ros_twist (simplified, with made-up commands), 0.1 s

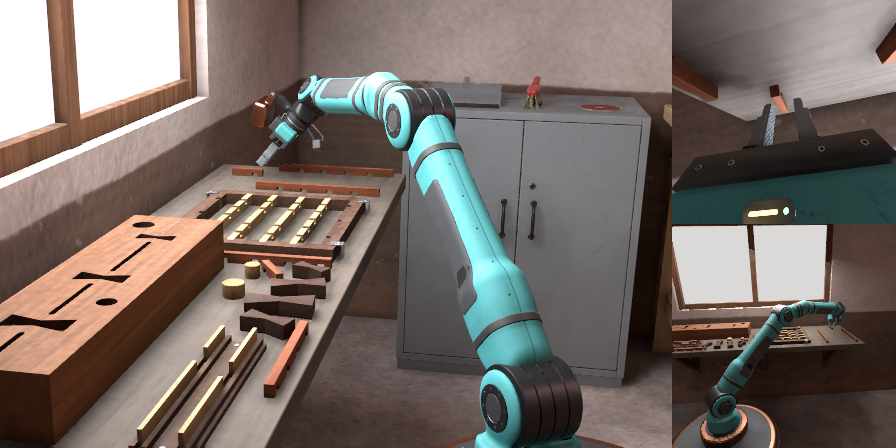R 595 -929 47, 63 -11 -77, 18 98 0, 28. Camera 369 1407 546, 2 -96 -28, -100 -2 1

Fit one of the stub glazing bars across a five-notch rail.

twist: {linear: {x: 0.001, y: 0.000, z: 0.011}, angular: {x: 0.00, y: 0.00, z: 0.00}}
gripper: {position: 0.028}
